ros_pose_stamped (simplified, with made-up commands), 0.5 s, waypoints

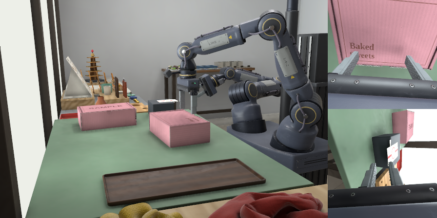R 242 -386 101, 89 -7 -46, 46 -5 89, 26. L 437 -26 115, 0 0 -100, -2 -100 0, 100. Base. Camera 952 1089 377, -34 -92 -21, -94 35 -2
right_pose: {position: {x: 0.2423, y: -0.3860, z: 0.1007}, orientation: {x: 0.631, y: 0.576, z: 0.354, w: 0.381}}
right_gripper: {position: 0.0257}
left_pose: {position: {x: 0.4370, y: -0.0261, z: 0.1149}, orientation: {x: -1.000, y: 0.010, z: 0.000, w: 0.000}}
left_gripper: {position: 0.0998}
base: {forward: 0.0000, left: 0.0000, turn_left: 0.000}

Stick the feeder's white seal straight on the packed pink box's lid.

right_pose: {position: {x: 0.2846, y: -0.4041, z: 0.0827}, orientation: {x: 0.596, y: 0.532, z: 0.401, w: 0.448}}
left_pose: {position: {x: 0.5236, y: -0.0117, z: 0.1589}, orientation: {x: -1.000, y: 0.013, z: 0.002, w: 0.000}}
left_gripper: {position: 0.0276}
base: {forward: -0.0003, left: -0.0002, turn_left: 0.000}
